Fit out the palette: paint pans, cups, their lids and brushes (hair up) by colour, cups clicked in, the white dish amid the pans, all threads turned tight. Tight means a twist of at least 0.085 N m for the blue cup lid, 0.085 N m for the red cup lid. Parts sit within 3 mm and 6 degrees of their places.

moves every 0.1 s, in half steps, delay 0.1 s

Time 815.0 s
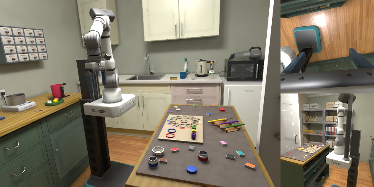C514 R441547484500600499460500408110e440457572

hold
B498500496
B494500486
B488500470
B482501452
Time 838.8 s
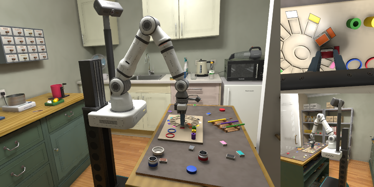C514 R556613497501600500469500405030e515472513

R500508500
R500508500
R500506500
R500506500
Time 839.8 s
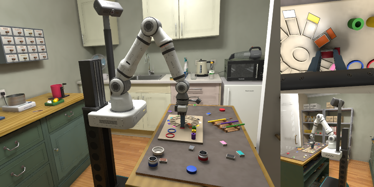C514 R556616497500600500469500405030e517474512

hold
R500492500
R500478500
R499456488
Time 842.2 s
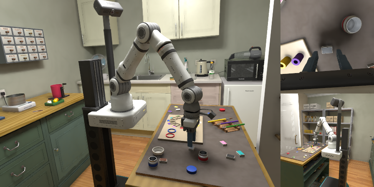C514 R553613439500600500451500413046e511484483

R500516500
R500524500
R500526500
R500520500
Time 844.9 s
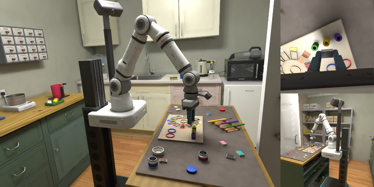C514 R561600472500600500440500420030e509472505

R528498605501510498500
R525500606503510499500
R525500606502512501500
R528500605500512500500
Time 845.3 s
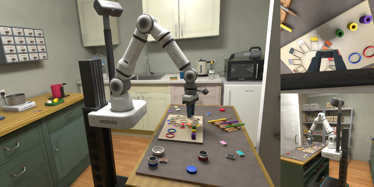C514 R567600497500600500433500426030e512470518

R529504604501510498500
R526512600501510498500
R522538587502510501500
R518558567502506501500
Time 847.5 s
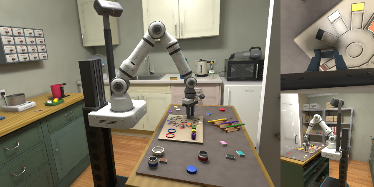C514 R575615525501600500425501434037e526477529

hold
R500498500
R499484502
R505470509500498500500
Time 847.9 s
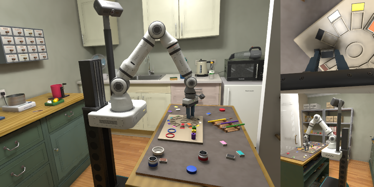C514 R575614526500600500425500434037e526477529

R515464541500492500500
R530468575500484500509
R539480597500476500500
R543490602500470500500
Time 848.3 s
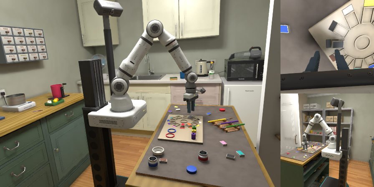C514 R579608536501600500431501428037e523475534

R542498604500468500500
R542500604502468501500
R542500604502468501500
R542500604500468500500
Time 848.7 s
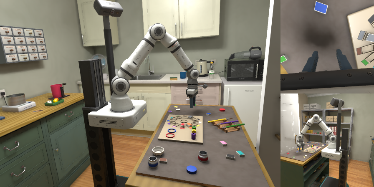C514 R588608558500600500449500414046e527479545

R544502604500468500500
R542502605500470500500
R541506601503474499500
R539512593503476499500
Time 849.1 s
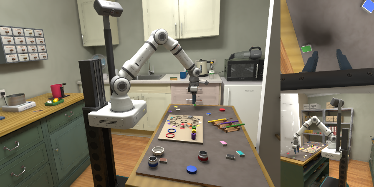C514 R597608580500600499470499405046e532486556

R528520565
R514524536500494500500
R505516512
R501506503
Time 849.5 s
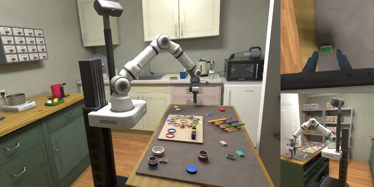C514 R602612592500600500479500402046e536493564

hold
hold
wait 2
R499506502
R499512502
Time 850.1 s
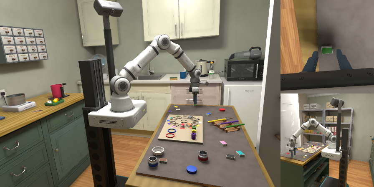C514 R602613592500600500479500402046e537494565

R499520502
R500524500
R498524499
R498518499
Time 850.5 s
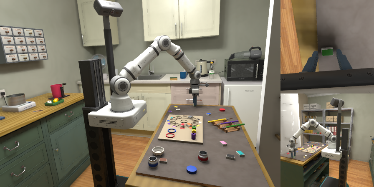C514 R602616592500600500479500402046e538496565

hold
hold
R500500500500500500481
hold
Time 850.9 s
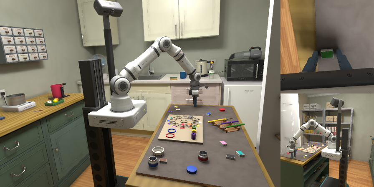C514 R602619592500600500479500402046e539497566

hold
R500498500
hold
hold
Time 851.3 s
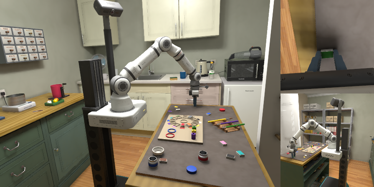C514 R602619592500600500479500402030e539497566

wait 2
R500484500
R497468496
R482448478500496500500
R465442454500492500500
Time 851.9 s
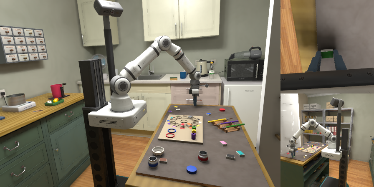C514 R602616592500600500479500402030e538495565

R451454431500486500500
R442474418500484500500
R438490413500482500500
R436496413500482500500
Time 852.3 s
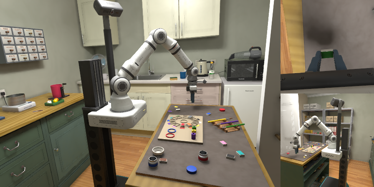C514 R591606577501600501489501401030e527481554

R434500412499480502500
R436500413497480501500
R436500413498482499500
R436500413500482500500
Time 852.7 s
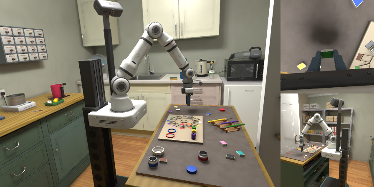C514 R579606561500600500501500400030e522475547

R436500413500482500500
R438504413499482502500
R441514417499484502500
R446524424497488501500
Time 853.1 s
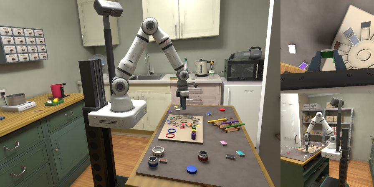C514 R566607542501600501515501401030e515470538

R465530449498494499500
R482530478
R496520496
hold
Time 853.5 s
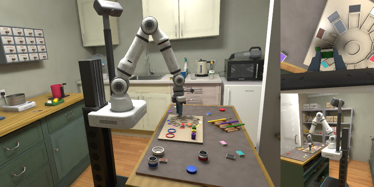C514 R558613531501600500520500402030e517471532

hold
hold
R502502501
R502504501
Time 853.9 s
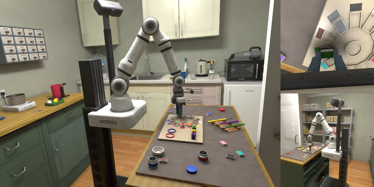C514 R558613531501600500520500402030e517471532

R500506500502498501500
R500508500
R500508500
R500506500
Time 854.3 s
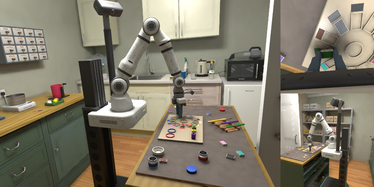C514 R558615531500600501521501402030e519472532

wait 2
R500500500
hold
R500500500500500500510
R500500500500500500507
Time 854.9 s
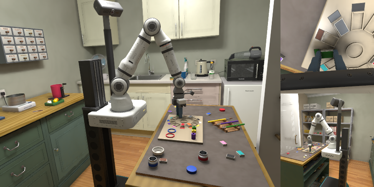C514 R558616531500600501521501402030e519472532

hold
hold
R500496500
R499484502
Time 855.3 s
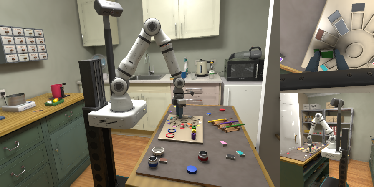C514 R558615531500600501521501402037e519472532

R500470509
R502464541500496500500
R507468575500490500509
R511480599499486502500
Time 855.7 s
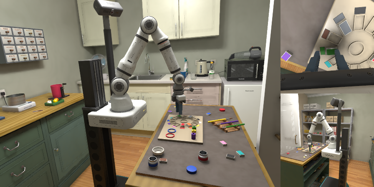C514 R558610537500600501523501403037e515470534

R512490606500484500500
R511496608500482500500
R510500610500482500500
R512502611500482500500
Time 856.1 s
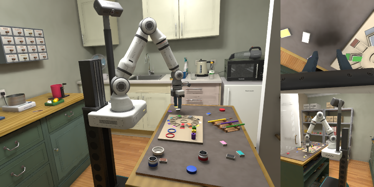C514 R561608562500600500536500407046e514470548

R513502609502482501500
R511506604502484501500
R510512597503486499500
R506522568
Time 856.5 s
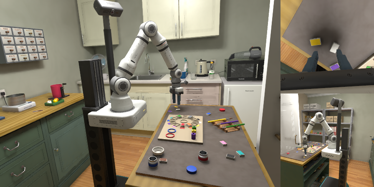C514 R563609581500600500546500411046e515473557

R505524536500496500500
R503516513
R501506503
hold
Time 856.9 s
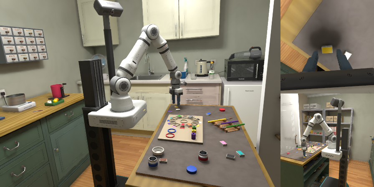C514 R564613589500600500548500412046e518477564

hold
hold
hold
R500506500
R500512500
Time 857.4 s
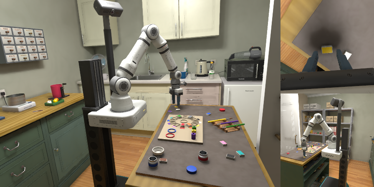C514 R564613589500600500548500412046e518477564

R500522500
R499526502
R499524502
R500516500
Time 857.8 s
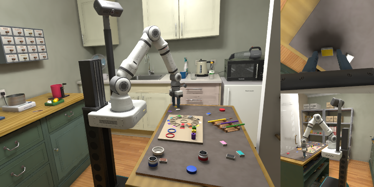C514 R564617589500600500548500412046e521479565

R500508500
hold
R500500500
R500500500500500500481
hold
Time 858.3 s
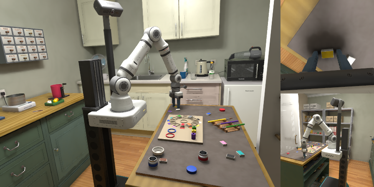C514 R564619589500600500548500412046e522480566

hold
hold
hold
hold
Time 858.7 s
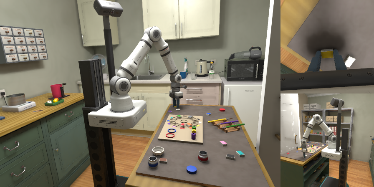C514 R564619589500600500548500412030e522480566

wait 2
R501484498
R501466494
R502448470501498498500
R504442442500496500500
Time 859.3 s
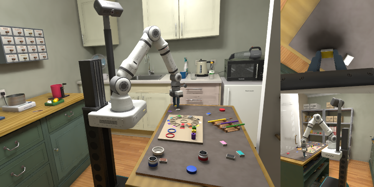C514 R564616588500600500548500412030e520478564

R510454413502494501500
R510476398500492500500
R513492393500492500500
R511498392498492499500
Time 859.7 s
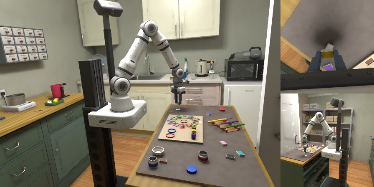C514 R566607572500600501552501415030e515472553

R512500390498492499500
R510500389498492499500
R512500390499490502500
R512500390499490502500
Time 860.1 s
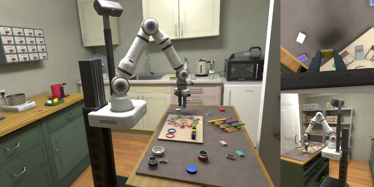C514 R568606546500600501557500418030e517471538

R512500390498492499500
R511500392498492499500
R511502392498492499500
R511504392500492500500
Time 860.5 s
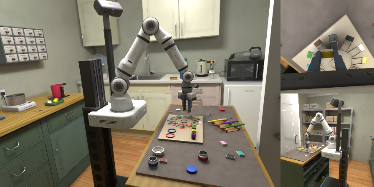C514 R571606526500600501562501422030e518471530

R512514394500492500500
R511524405498494499500
R509530437
R503530470
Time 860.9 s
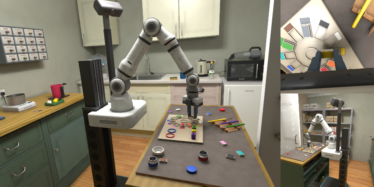C514 R573609504500600501566501425030e521475518

R499520493
hold
hold
hold
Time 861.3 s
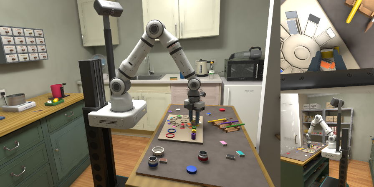C514 R573613500501600500566500425030e524478515

R500502500
R500506500
R500508500
R500508500
R500506500
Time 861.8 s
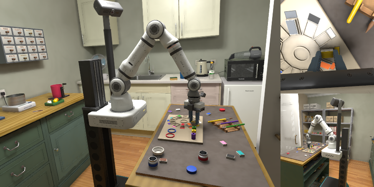C514 R573614500501600500566500425030e524478515

R499506502
hold
hold
R500500500
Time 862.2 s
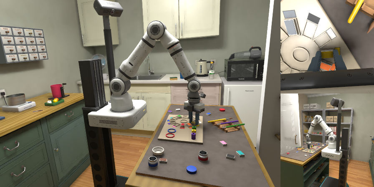C514 R573616500500600500566500425030e525479515

hold
R500500500500500500510
R500500500500500500507
hold
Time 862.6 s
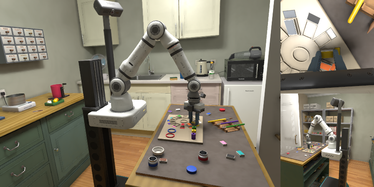C514 R573616500500600500566500425030e525479515

hold
R500498500
R500486500
R501470494
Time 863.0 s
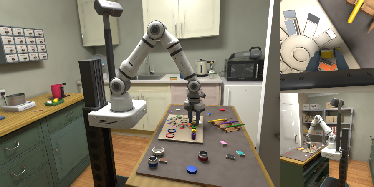C514 R573615500500600500566500425037e525478515

R503454470500498500500
R509450442500496500509
R516464419500492500500
R517484403500490500500
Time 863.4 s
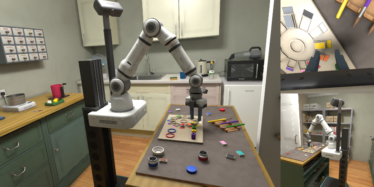C514 R575606492501600500568500427040e520475514

R518498397500490500500
R518500395500490500500
R518500397499490502500
R519500398499490502500
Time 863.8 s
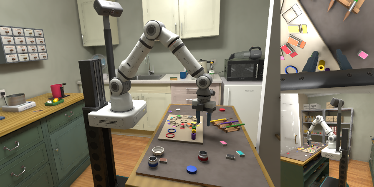C514 R579605471500600501573500432046e521480503

R519500398498490499500
R518500397498490499500
R518500397498490499500
R518502397500490500500
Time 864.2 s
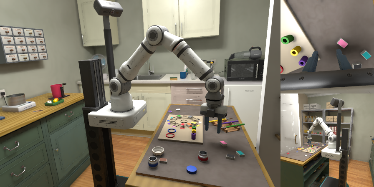C514 R583605449500600500578500438046e524487492

R518502397500490500500
R518504397500492500500
R517514403498492499500
R515526416498494499500
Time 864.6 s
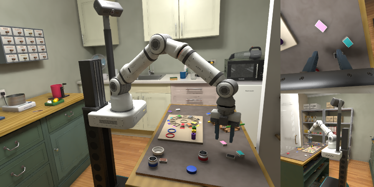C514 R586606427500600501582501443046e526498481

R509534446
R504532478
R503518495
R501506498
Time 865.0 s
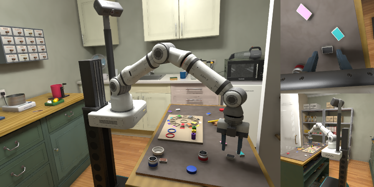C514 R588612418500600500583501445046e528509473

hold
hold
R499498502
hold
R499502502
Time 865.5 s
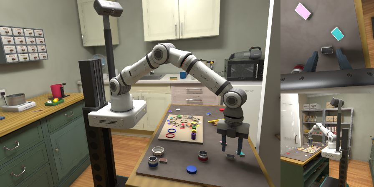C514 R588613418500600500583500445046e529510473

R500508500500498500500
R500516500
R500522500
R499524502
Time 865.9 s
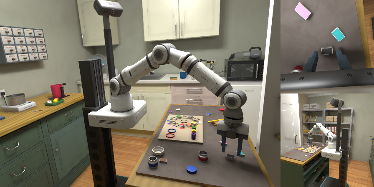C514 R588615418500600500584500445046e529510473

R499520502
R500512500
hold
R500500500
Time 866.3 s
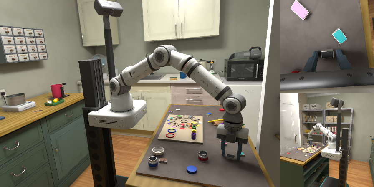C514 R588619418500600500584500445046e530513472

R500500500500500500481
hold
hold
hold
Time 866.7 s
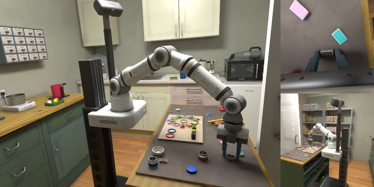C514 R588619418500600500584500445035e530513472

hold
hold
R499482502
R499464506
R497448530500496500500
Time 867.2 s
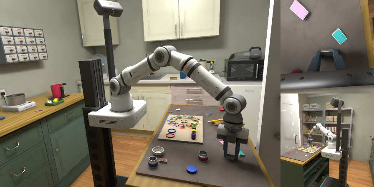C514 R588618418500600500584500445030e530512472

R494442557500490500500
R491454585500482500500
R490474602500476500500
R489490608502474501500
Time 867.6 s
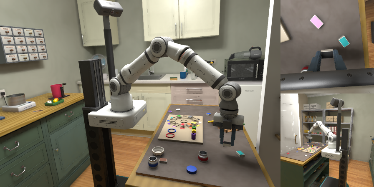C514 R587607429500600500587500451030e527500480

R491496609502474501500
R491498609502474501500
R491500609500472500500
R491500609501472498500
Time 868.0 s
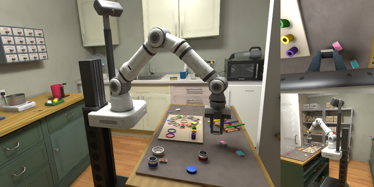C514 R585606451500600500595500469030e525489492

R490498611501472498500
R489498608502474501500
R489500608502474501500
R491500609500472500500
